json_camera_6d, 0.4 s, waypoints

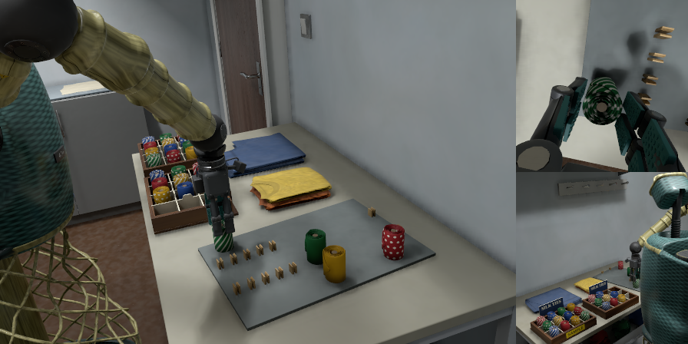R -90 121 1090, 10 91 40, 30 36 -88, 48. Base. Camera 630, -9 -91 -41
{"arm": {"position": [-0.090, 0.121, 1.090], "rotation": [0.950, -0.207, 0.234, 0.296, 0.361, -0.884], "gripper": 0.048}, "base": [0.000, 0.000, 0.000]}

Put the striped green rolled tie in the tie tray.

{"arm": {"position": [-0.131, 0.059, 1.099], "rotation": [0.950, -0.208, 0.233, 0.296, 0.361, -0.884], "gripper": 0.045}, "base": [0.000, 0.000, 0.000]}
